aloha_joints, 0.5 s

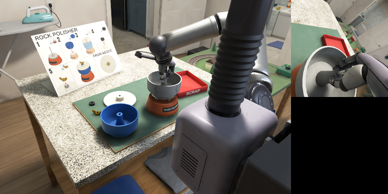R joints 144 44 39 118 -92 -89 126, 456 -227 1034, 0 0 -100, 37 -93 0, 15, tips 13 24 104, 20 51 106, 5 52 105, -9 34 52. Torso joints 775. Base. Camera -136 346 1471, 66 -53 -54, -61 -79 3
[2.505, 0.766, 0.677, 2.056, -1.603, -1.551, 2.201, 0.19, 0.013, 0.024, 0.104, 0.020, 0.051, 0.106, 0.005, 0.052, 0.105, -0.009, 0.034, 0.052, 0.775, 0.000, 0.000, 0.000]

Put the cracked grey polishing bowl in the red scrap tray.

[2.639, 0.755, 0.732, 1.969, -1.480, -1.658, 2.050, 0.01, 0.015, 0.040, 0.099, 0.018, 0.041, 0.103, 0.005, 0.044, 0.102, -0.009, 0.035, 0.049, 0.775, 0.000, 0.000, 0.000]
